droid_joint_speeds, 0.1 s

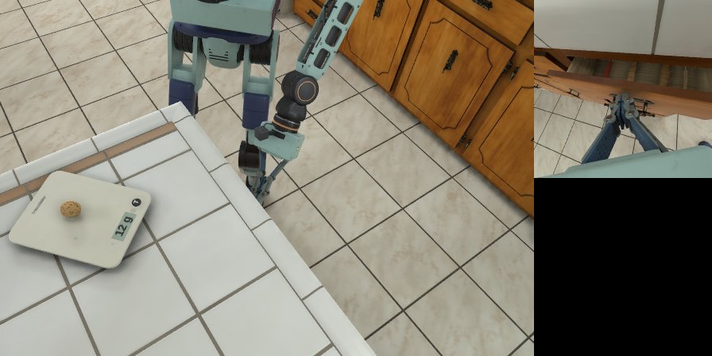R joints -84 75 -47 114 131 7 137, 500 221 98, 61 -19 -77, -32 -95 -2, 0. Torso joints 402. Camera 1065 313 971, -58 -8 -81, -19 98 5

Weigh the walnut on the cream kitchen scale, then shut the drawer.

[0.17, 0.10, -0.08, -0.06, 0.00, 0.10, -0.05, 1.00, 0.000]
